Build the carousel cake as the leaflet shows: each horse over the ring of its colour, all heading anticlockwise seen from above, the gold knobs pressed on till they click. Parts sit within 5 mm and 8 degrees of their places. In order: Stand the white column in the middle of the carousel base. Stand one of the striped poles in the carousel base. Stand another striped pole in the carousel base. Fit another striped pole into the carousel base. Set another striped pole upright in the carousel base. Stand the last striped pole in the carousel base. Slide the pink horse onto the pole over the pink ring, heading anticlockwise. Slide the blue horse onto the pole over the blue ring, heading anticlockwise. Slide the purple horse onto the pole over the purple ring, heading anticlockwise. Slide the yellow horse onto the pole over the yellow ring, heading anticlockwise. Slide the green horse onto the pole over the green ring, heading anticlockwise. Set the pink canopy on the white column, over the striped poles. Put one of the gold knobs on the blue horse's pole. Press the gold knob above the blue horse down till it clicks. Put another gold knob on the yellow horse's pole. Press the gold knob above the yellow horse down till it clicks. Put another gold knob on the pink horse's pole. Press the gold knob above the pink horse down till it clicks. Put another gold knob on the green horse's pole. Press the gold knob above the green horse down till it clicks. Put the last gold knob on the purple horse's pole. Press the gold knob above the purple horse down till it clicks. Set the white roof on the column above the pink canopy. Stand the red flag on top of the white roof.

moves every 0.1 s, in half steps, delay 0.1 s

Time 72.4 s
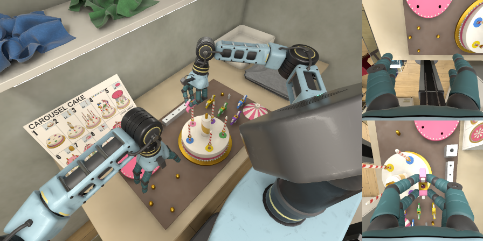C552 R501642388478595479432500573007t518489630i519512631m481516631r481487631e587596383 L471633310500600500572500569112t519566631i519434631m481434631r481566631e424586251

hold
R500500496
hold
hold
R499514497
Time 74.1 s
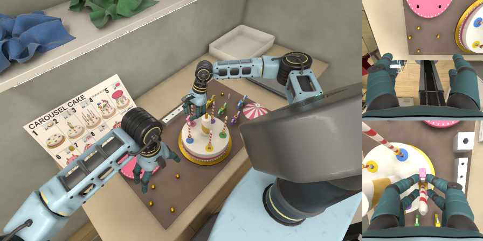C552 R500665388478595479432501573007t518489631i519512630m481516631r481487631e587603383 L471633310500600500572500569112t519566631i519434631m481434631r481566631e424586251

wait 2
Rt500505498i500492497m500491497r500509497
R499498497t500500501i500501500m500501500r500499500
Rt500498500i500502500m500502500r500498500
R499494497t500496500i500504500m500504500r500496500
R501480498t500491500i500507500m500507500r500493500
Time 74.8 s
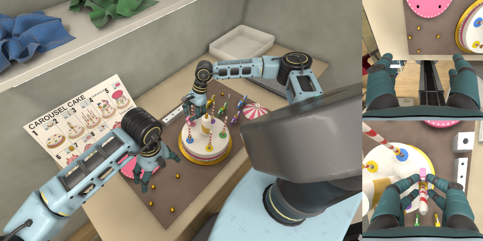C552 R500665388478595479432501573011t518487631i519514631m481518631r481485632e587603383 L471633310500600500572500569112t519566631i519434631m481434631r481566631e424586251

R501460498t500491500i500507500m500507500
R501432498t500494500i500505500m500502500r500496499
R500410496
R500396496m500498500e498464499
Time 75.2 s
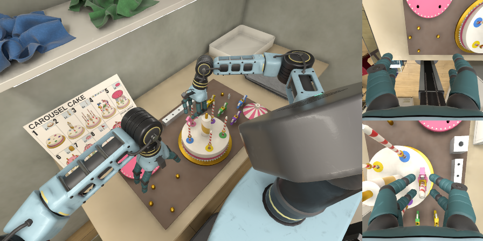C552 R501657388478595479432500573026t518479631i519521631m481523631r481479631e587601383 L471633310500600500572500569112t519566631i519434631m481434631r481566631e424586251

R502392497500504500500
R511394502500520500500
R522402510500538500500
R547432523500560500500
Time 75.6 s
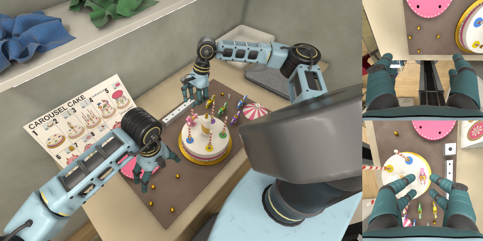C552 R501639389476595481437500578026t518479631i519521631m481522631r481479631e588595383 L471633310500600500572500569112t519566631i519434631m481434631r481566631e424587251

R570464536500574500500
R585502545500592500500
R590526549500602500500
R587542546498610499500
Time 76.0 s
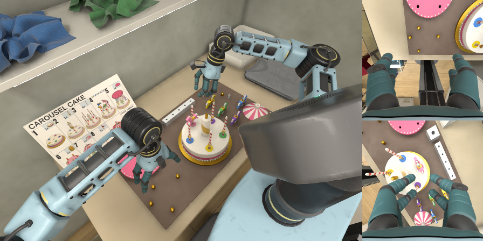C552 R515634397469595496487500599026t518479631i519521631m481521631r481479631e604596377 L471633310500600500572500569112t519566631i519434631m481434631r481566631e424587251

R582548543498612499500
R575548539500612500500
R573548538501612498500
R572544537501612498500
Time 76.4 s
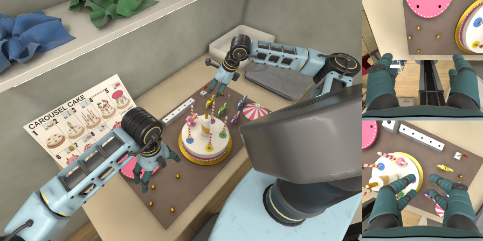C552 R527642405472595514546501589026t518479631i519521631m481521631r481479631e613599372 L471633310500600500572500569112t519566631i519434631m481434631r481566631e424587251

R570544538501614498500
R570546538501614498500
R571546541501614498500
R573548542501614498500
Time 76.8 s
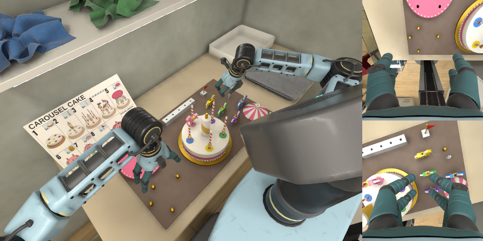C552 R542651413490595529595500531026t518479631i519521631m481521631r481479631e618601368 L471633310500600500572500569112t519566631i519434631m481434631r481566631e424587251

R576550544501614498500
R581554548501612498500
R586558551501610498500
R588562552501602498500
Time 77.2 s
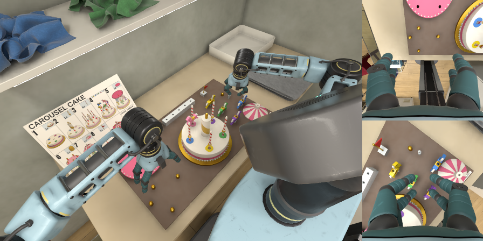C552 R555660421508595529596500472026t518479631i519521631m481521631r481479631e618601369 L471633310500600500572500569112t519566631i519434631m481434631r481566631e424587251

R581564548501588498500
R561558535501560498500e487502513
R539548521501534498500e489500510
R518532509e493500507
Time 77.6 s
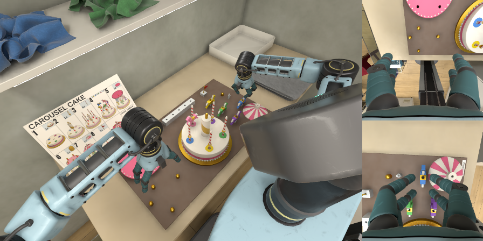C552 R568671429522595522572499430026t518479631i519521631m481521631r481479631e615602371 L471633310500600500572500569112t519566631i519434631m481434631r481566631e424586251

R507520500e497502505
Re496502502
hold
hold
